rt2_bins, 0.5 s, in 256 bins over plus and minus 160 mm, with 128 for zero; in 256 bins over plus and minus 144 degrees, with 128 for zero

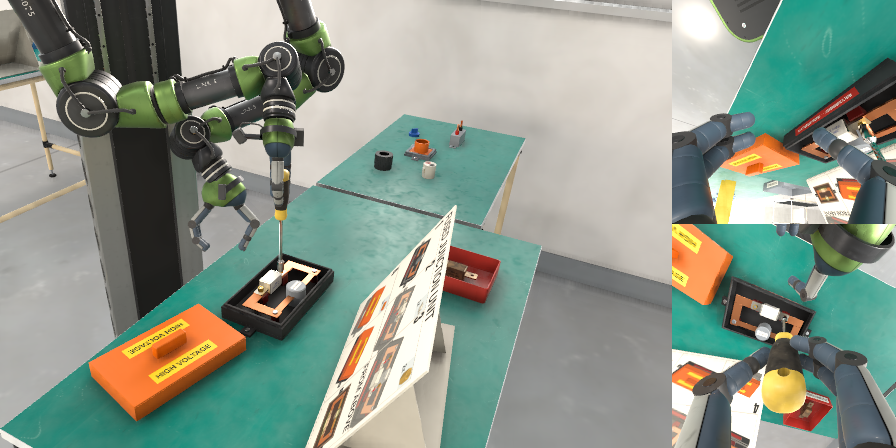R 297 189 220, 1 1 -100, -89 46 0, 22, tips 0 -21 145, 12 15 146, -12 20 145. L 225 95 80, 37 -17 -91, 42 91 0, 59, tips 0 39 137, 12 -38 138, -12 -37 138. Base. Camera 1154 -188 685, -75 44 -49, 48 87 6

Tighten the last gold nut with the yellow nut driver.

0 129 128 130 128 128 142 242 128 128 128 128 128 128 128 128 128 128 128 128 128 128 128 135 128 128 128 128 128 128 128 128 128 128 128 128
